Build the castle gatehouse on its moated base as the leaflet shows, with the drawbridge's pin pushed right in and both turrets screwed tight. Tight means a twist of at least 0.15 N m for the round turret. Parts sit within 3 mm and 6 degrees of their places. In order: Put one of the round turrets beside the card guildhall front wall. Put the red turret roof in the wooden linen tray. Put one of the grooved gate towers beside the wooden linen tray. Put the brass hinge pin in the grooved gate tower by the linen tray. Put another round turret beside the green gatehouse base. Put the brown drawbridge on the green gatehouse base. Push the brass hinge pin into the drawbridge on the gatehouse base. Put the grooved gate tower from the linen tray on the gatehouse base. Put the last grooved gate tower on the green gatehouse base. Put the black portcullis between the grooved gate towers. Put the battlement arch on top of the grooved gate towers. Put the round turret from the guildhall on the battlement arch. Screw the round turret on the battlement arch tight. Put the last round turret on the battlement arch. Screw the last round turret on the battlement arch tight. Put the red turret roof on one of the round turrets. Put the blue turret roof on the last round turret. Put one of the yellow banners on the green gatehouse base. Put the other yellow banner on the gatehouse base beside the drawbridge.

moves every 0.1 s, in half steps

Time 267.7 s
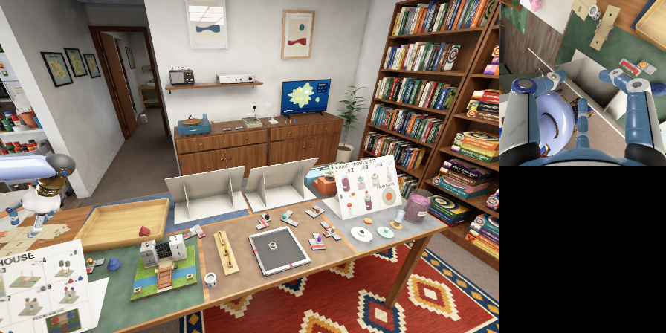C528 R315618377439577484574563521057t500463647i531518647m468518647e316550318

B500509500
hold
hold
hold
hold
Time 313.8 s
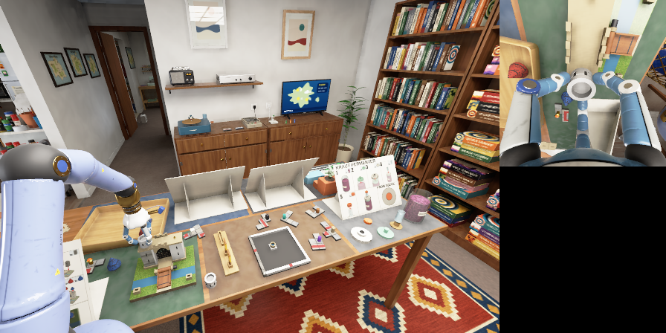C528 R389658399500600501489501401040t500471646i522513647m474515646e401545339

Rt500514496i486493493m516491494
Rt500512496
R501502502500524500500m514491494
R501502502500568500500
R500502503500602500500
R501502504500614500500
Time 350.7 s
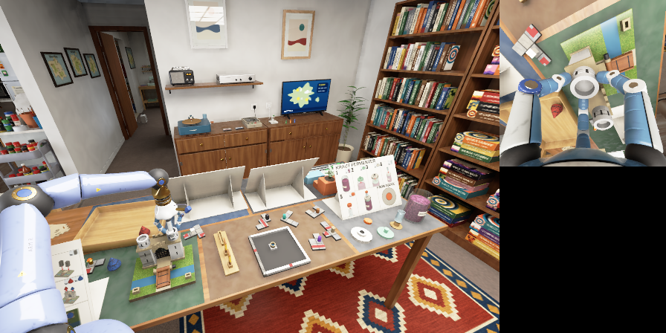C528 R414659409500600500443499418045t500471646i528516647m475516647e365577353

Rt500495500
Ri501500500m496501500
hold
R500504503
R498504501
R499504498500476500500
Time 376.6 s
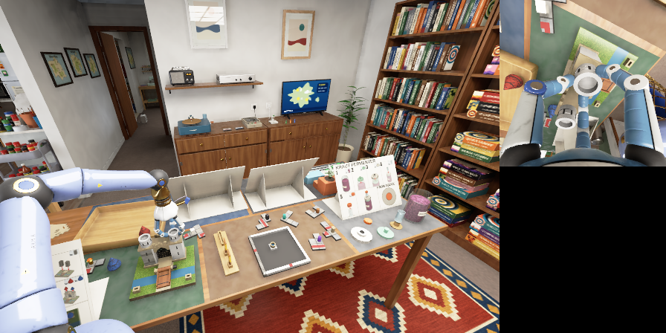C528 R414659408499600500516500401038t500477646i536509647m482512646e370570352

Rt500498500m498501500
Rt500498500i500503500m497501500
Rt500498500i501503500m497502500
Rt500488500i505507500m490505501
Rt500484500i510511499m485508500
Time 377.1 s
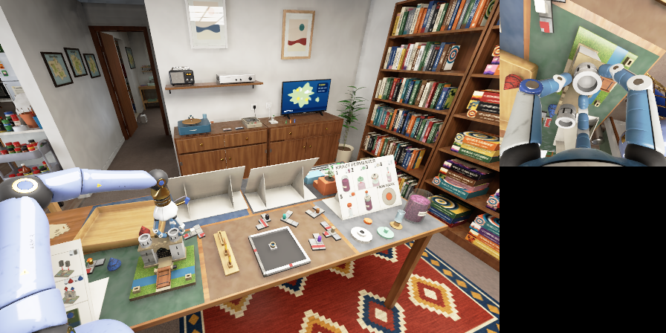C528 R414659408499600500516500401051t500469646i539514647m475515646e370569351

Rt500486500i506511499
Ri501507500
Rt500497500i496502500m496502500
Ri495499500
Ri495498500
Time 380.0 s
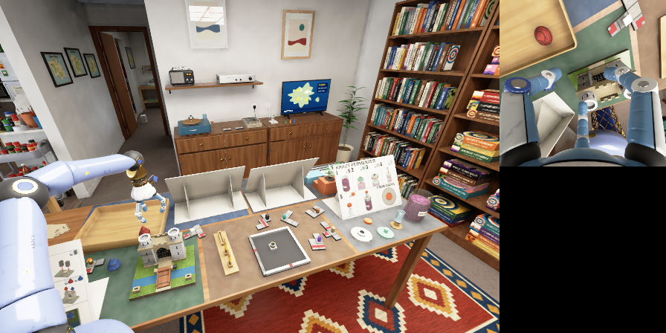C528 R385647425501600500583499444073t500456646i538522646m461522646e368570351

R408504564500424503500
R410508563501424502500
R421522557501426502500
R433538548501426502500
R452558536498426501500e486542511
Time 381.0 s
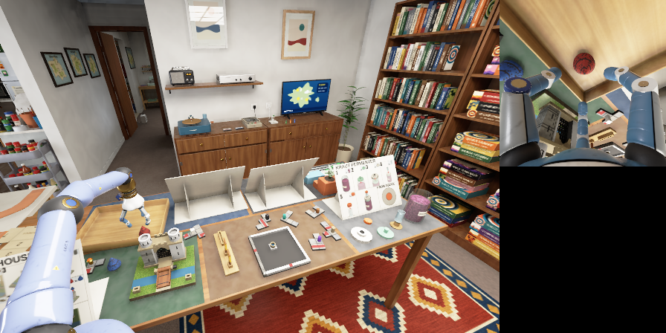C528 R361674440500600500577500564073t500456646i539522646m461523646e371594364

R501538504501476502500
hold
R499504506500500500500
hold
hold
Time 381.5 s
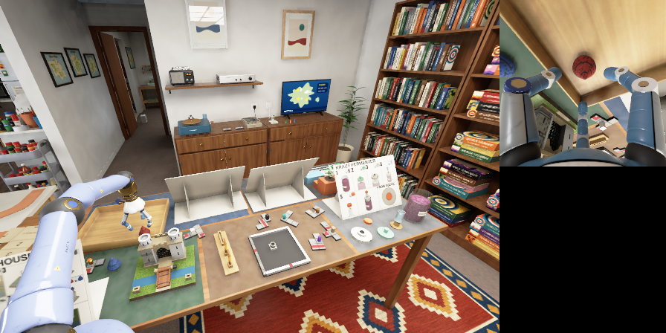C528 R361677440500600500572500569073t500456646i539522646m461523646e371595364

hold
hold
hold
R499504506
R498504507
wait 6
R503528508i499500500m501499500
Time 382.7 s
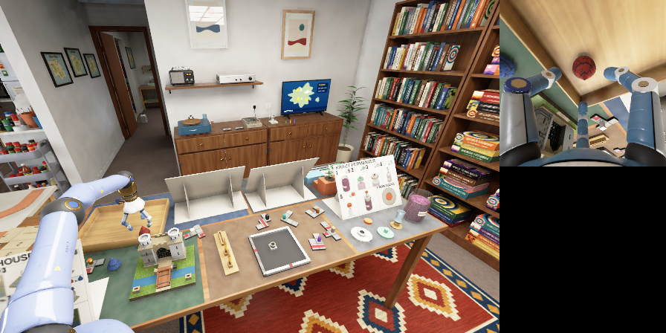C528 R361677440500600500572500569073t500456646i539522646m461523646e371596364

R504550512t500504500i494497500m505497500
R504560515t500502500i498499500m502499500
R502552513t500502500i498499500m502499500
R503542510t500501500
R502530509
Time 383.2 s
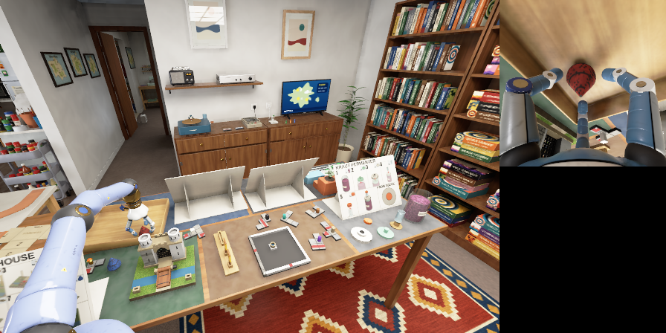C528 R362689442500600500572500569067t500458646i536521647m464521646e373604367

R500520507
R499508506
hold
hold
hold
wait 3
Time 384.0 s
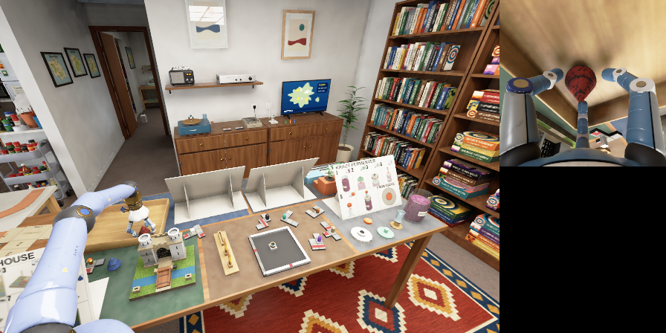C528 R362691442500600501572500569067t500459646i536521647m464521646e373605367

R500508507498500501500
R500512507500498503500
R500514507500498503500
R501514504500500503500
hold
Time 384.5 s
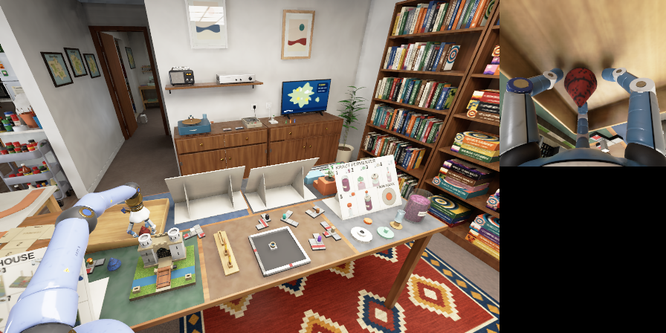C528 R362693442498600500572501569067t500459646i536521647m464521646e374606367

hold
R500504507
hold
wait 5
Rt500505500i496497500m504498500
hold
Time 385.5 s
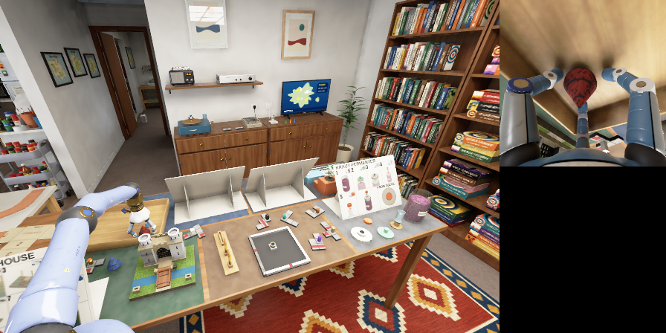C528 R362693442498600500572501569066t500459646i535520647m464521646e374606368

Rt500505500i496498500m504498500
Rt500505500i496498500m504498500
Rt500505500i496498500m504497500
Rt500505500i496498500m504497500
Rt500505500i496498500m504497500
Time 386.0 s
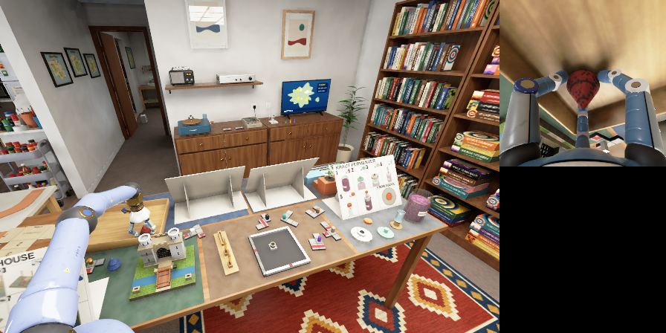C528 R362693442498600500572501569051t500467647i529517647m470517646e374606368

Rt500499500i500499500m504498500
Rt500499500m504498500
Rt500504499i496497499m503498499
Rt500508498i491495497m507496497
Rt500511497i487493496m511494496
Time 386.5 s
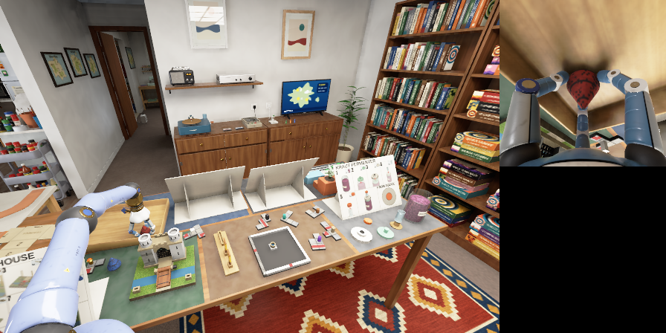C528 R362693442498600500572501569048t500468647i529516647m473515646e374606368

hold
hold
R499484506498496501500
R499462506498490501500
R501430504500476500500
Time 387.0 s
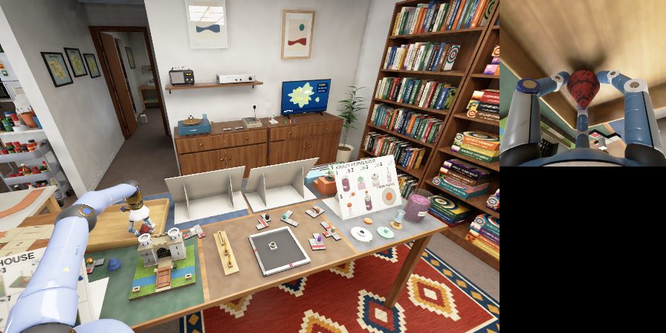C528 R362689442497600500570502572047t500469646i528516646m473515646e374603367

R501406504500464500500
R499392506500456500500
R499392506499454498500e488436474
R500392507499454498500e492442476
R501392504499456498500e496444478
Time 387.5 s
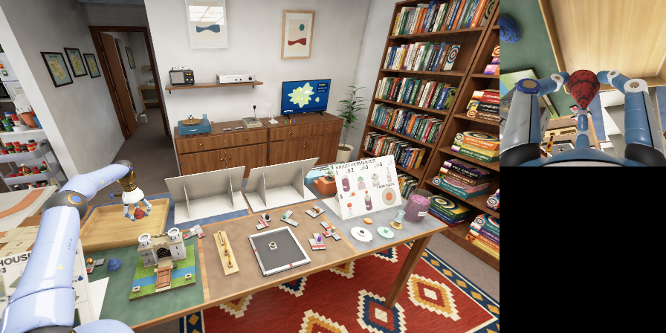C528 R362661442498600501538500592047t500469646i528516646m473515646e375589364

R506398498499456498500e495438474
R512412489499456498500e491432464
R522430473497454500500e484418449
R533450455497456500500
R546472435497456500500
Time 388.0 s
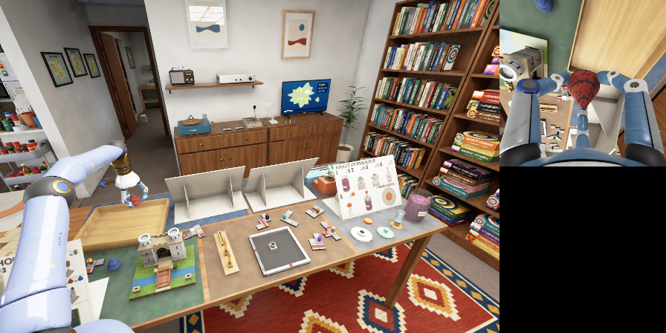C528 R366640435498600501498499600047t500469646i528516646m473515646e376573357

R555488421499454498500
R561500411499454498500
R561504409499456498500
R559508413496456498500
R554512419496454498500m511496496
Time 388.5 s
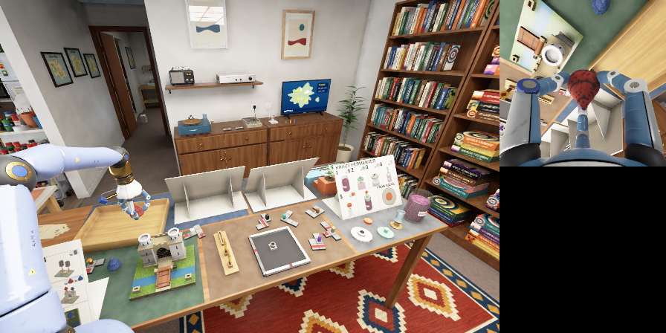C528 R381638413498600502458498591047t500469646i528516646m473515646e381550339

R547532432498454497500e517452437
R537550447499456498500
R521560472499464498500
R510556493497474500500
R504536502499486498500
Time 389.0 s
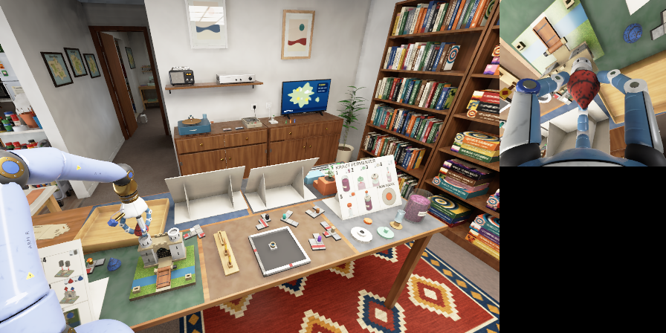C528 R389649401499600501430498571047t500469646i528516647m474516646e385545334

R501516504
hold
hold
hold
hold
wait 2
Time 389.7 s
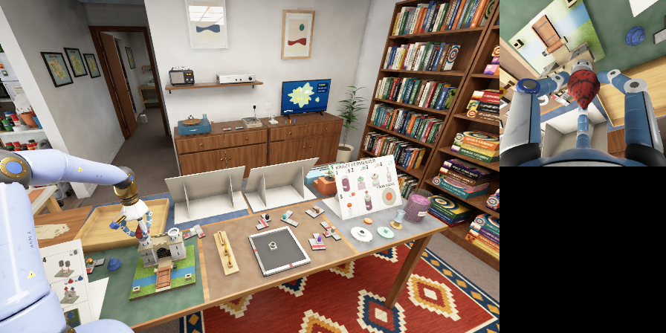C528 R389650401500600501428499570047t500469646i528516647m474516646e385545335

R504508502497500502500
R506512501495502504500i487494496m510495497
R507512502
R504510502498500501500
R502508503
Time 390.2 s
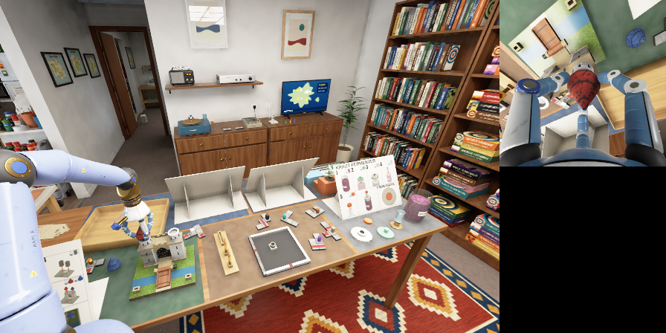C528 R389652400498600499429499570047t500470646i528517647m473516646e386546336

R501506504
hold
hold
hold
hold
hold
R502502503
hold
hold
R502504503
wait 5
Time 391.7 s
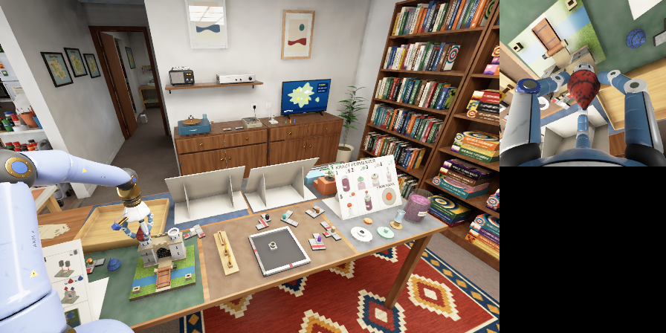C528 R389652400498600499429499570047t500470646i528517647m473516646e386546336

R501504504502500499500
R499506506
R501510504
R501512504
R502512503
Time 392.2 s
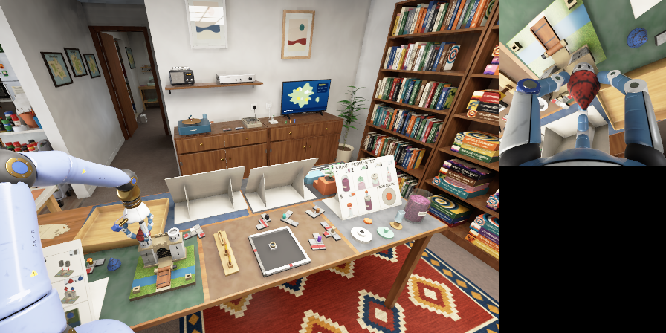C528 R389654400498600500429499570047t500470646i528517647m473516646e386546336

R501512504
R501512504
R501512504
hold
R502506503i488493496m511496497
hold
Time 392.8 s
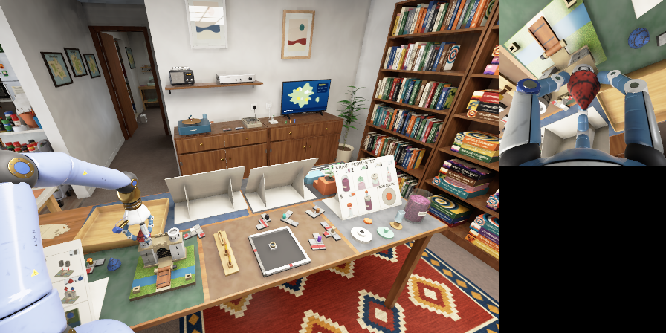C528 R389655400498600500429499570047t500470646i528517647m474516646e385547337

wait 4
Rt500504499i494496498m506498499
Rt500499500i499500500m501500500
Ri501500500m499500500
Rt500498500i501501500m499501500
Rt500498500i502501500m498501500
Rt500497500i502501500m498501500
Rt500493500i506503500m494503500
Ri504502500
Ri503501500
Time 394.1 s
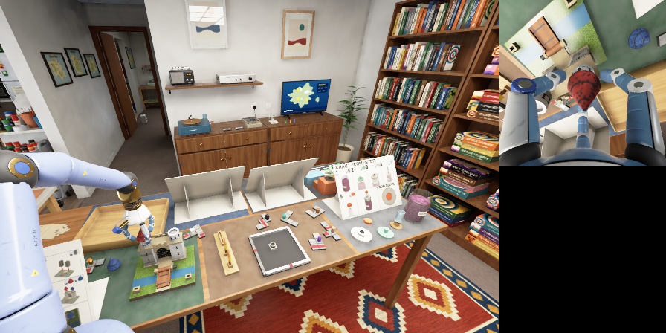C528 R389656400498600500429499570061t500462647i534520647m468519647e385547337

Rt500498500
hold
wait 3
R501494504
R501476504
R502464503
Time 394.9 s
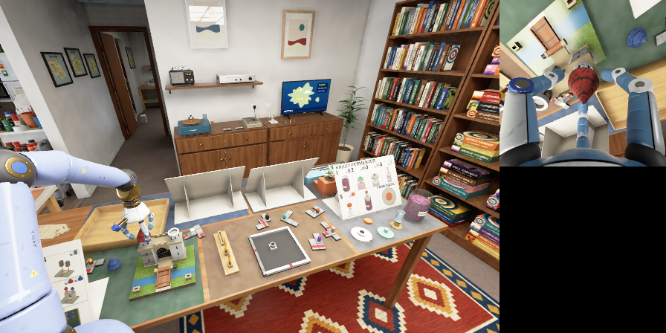C528 R389652400498600500429499570064t500460646i534520647m466520647e386546336

R502460503
R501460504500500500500
R502460506
R504470505
R502488503
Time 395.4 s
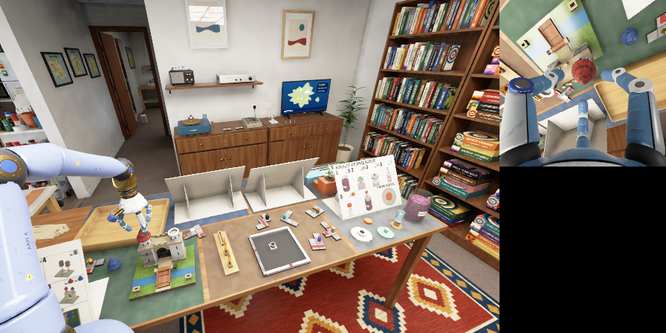C528 R389642400498600501428498570064t500460646i534520647m466520647e388543331

R501500504
hold
hold
R501480504500510500500t500495500i505502500m495502500
R498456504500520500500
R481438502500534500500i504502500e489480453
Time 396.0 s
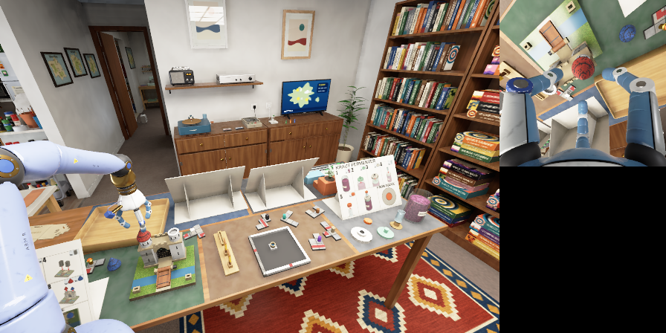C528 R389637400498600501433498574070t500457647i537521647m463521647e388541329

R460438500497542500500
R432458499499546498500
R418480497499548498500
R401496495500548500500
R394502495500548500500
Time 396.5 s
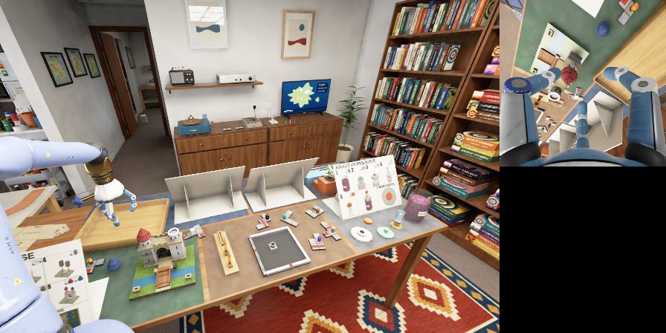C528 R371627398499600500469499595073t500455646i539522647m461522647e381541324

R398514494500548500500
R409526496498548501500
R429546496498546501500
R450566497501546502500e448524487
R473588500501548502500
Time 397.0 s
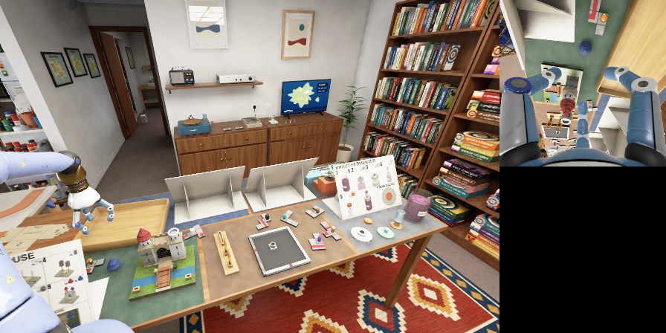C528 R350636396499600500511501599073t500455646i539522647m461522647e369547324

R488602504500548500500
R499612506500546500500
R501616504503546500500
R502616503503546500500
R502612503500546500500
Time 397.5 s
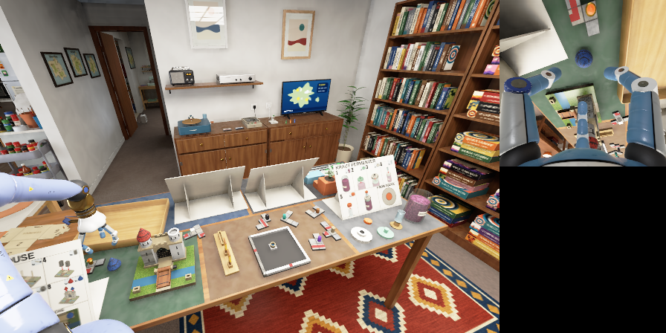C528 R348664395500600500552500585073t500455646i539522647m461522647e358559330

R502594503501538502500e458544504
R502570503503526500500e466532495
R502538503503514500500
hold
hold
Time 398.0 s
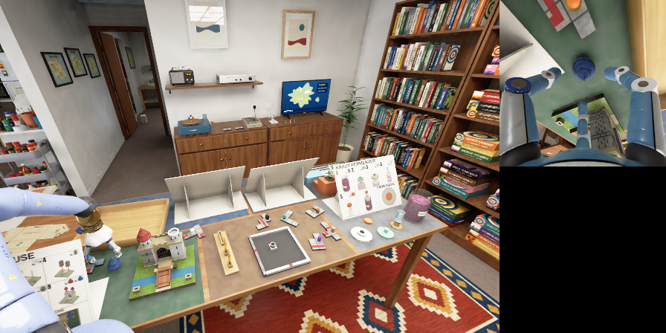C528 R348678396500600500569500572073t500455646i539522647m461522647e353567334

hold
hold
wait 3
R504526505498500501500t500501500i498499500m501499500
R506548508t500505499i494497499m506497499
R506560511t500502500i498499500m502499500
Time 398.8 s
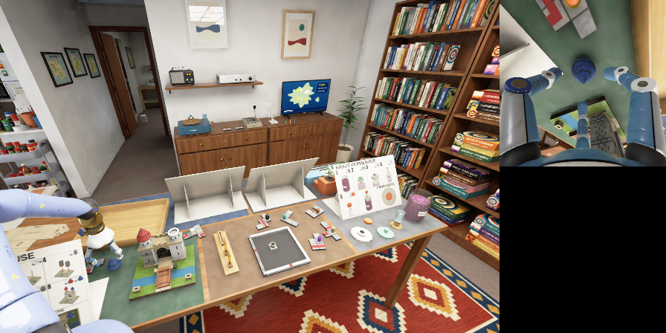C528 R348683396499600500569501572070t500457646i537521647m462521646e353569336

R504556509500500503500t500502500i497499500m503499500
R504544505i501501500m500500501
R504532505
R502526503
R501522504
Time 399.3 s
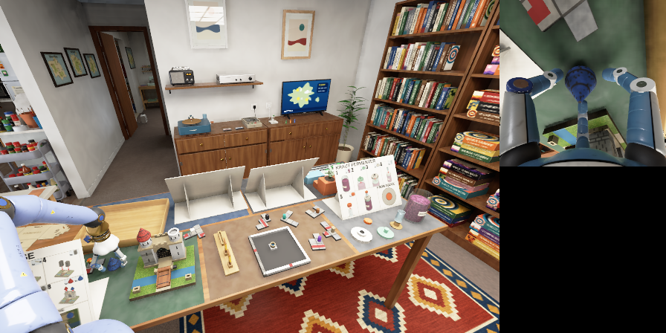C528 R349693397498600499569502572067t500459646i536521646m464521647e353575341

R500514503
R501508502
hold
hold
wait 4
Rt500504500i496498500m505497499
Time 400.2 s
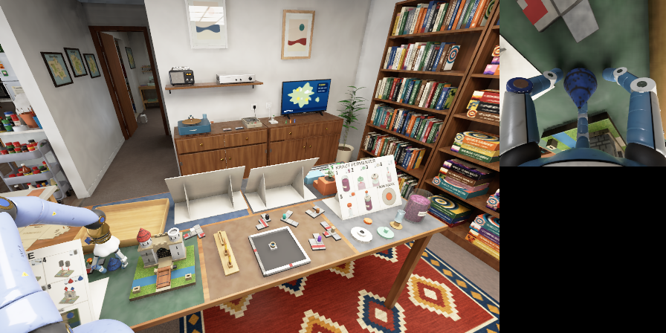C528 R349694397498600500569502572067t500459646i536521646m464521647e353576342

hold
Rt500504500i496498500
Rt500504500i496497500m504498500
Rt500504500i496497500m504498500
Rt500504500i496497500
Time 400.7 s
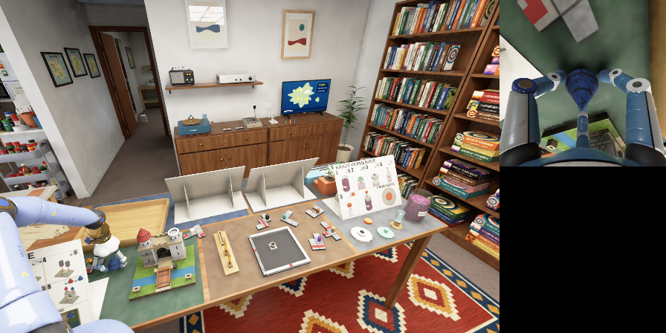C528 R349694397498600500569502572053t500465646i530517646m471517646e353576342

Rt500504500i496498500m504498500
Rt500504500i496498500m503498500
Rt500499500i500501500m504498500
Rt500502499i496498499m503498499
Rt500506498i492495497m507496497
Rt500510497i488493496m510494496
hold
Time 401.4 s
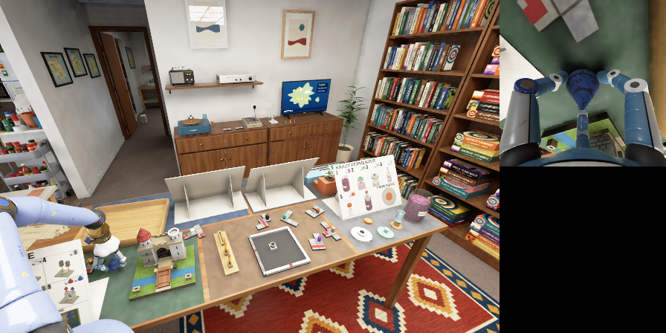C528 R349694397498600500569502572047t500468646i528516646m474515646e353576342

hold
R500484503t500508498
R500462503500498500500
R501430502500494500500
R502406503500492500500e502442446
